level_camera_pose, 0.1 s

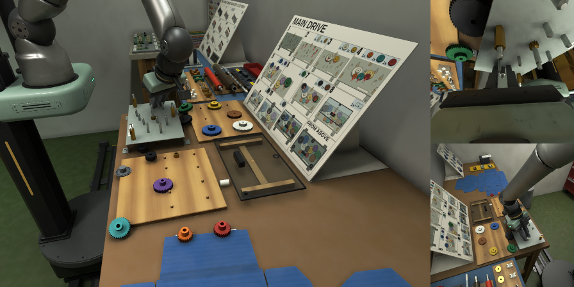R -179 314 743, -39 82 42, -72 1 -69, 17. Base. Camera 362, -1 53 85, 100 2 0
R455579436461582542428501431017 B500500500

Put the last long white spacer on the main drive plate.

R455576436
